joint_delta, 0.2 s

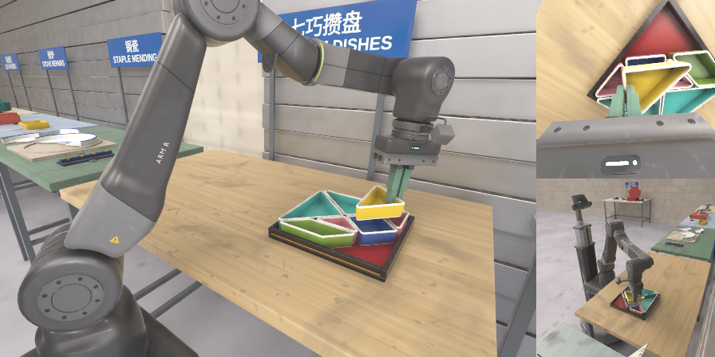R joints 29 38 59 2 87 104, 521 -327 93, -6 6 -100, -72 69 8, 4. Torso joints 266. Base. Camera -52 -435 320, 76 56 -34, 60 -80 0

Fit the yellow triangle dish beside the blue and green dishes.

R512487518506493577496
